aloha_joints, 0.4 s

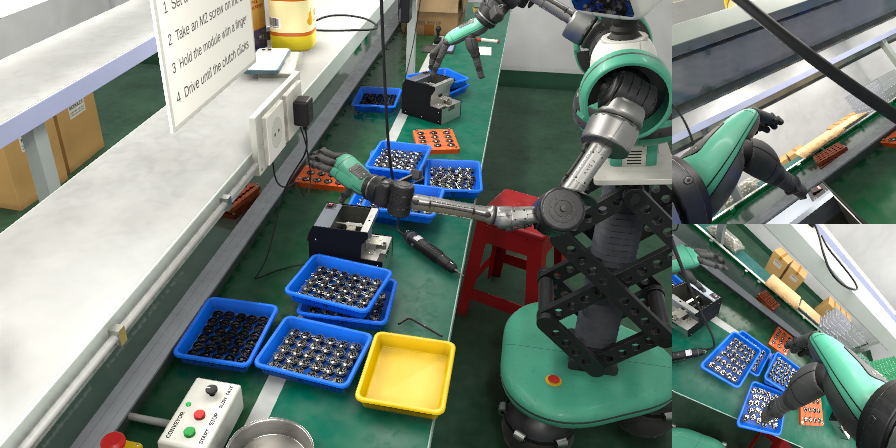R joints 123 17 -83 106 80 -96 87, 426 61 393, 0 0 -100, 100 0 0, 96, tips 15 -12 123, 21 106 124, 4 106 125, -13 107 122, -28 104 102. L joints 32 41 -6 73 121 -34 -73, 679 353 219, 71 -41 -57, -55 20 -81, 96, tips 15 12 123, 21 -106 124, 4 -106 125, -13 -107 122, -28 -104 102. Torso joints 242. Camera 278 1743 952, 23 -83 -51, -97 -26 -2
[0.564, 0.712, -0.106, 1.274, 2.104, -0.588, -1.272, 1.00, 0.015, 0.012, 0.123, 0.021, -0.106, 0.124, 0.004, -0.106, 0.125, -0.013, -0.107, 0.122, -0.028, -0.104, 0.102, 2.139, 0.297, -1.446, 1.842, 1.398, -1.684, 1.523, 1.00, 0.015, -0.012, 0.123, 0.021, 0.106, 0.124, 0.004, 0.106, 0.125, -0.013, 0.107, 0.122, -0.028, 0.104, 0.102, 0.242]

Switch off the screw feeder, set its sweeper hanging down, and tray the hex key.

[0.673, 0.642, -0.149, 1.155, 2.072, -0.602, -1.310, 1.00, 0.015, 0.012, 0.123, 0.021, -0.106, 0.124, 0.004, -0.106, 0.125, -0.013, -0.107, 0.122, -0.028, -0.104, 0.102, 2.139, 0.297, -1.446, 1.842, 1.398, -1.684, 1.523, 1.00, 0.015, -0.012, 0.123, 0.021, 0.106, 0.124, 0.004, 0.106, 0.125, -0.013, 0.107, 0.122, -0.028, 0.104, 0.102, 0.242]
